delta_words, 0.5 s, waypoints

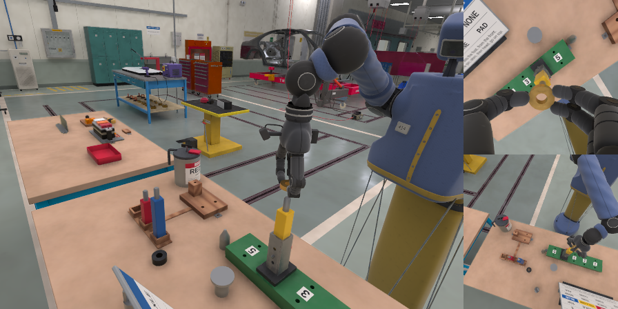R 159 325 577, 1 100 1, 2 -1 100, 34, tips 0 -29 158, 15 27 159, -15 27 160. Base. Camera 657, 2 39 92, 100 -5 0

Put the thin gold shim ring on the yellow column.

R down 8 away 2 cw 1 close 15t500504499i500497499m500497498 B500500500
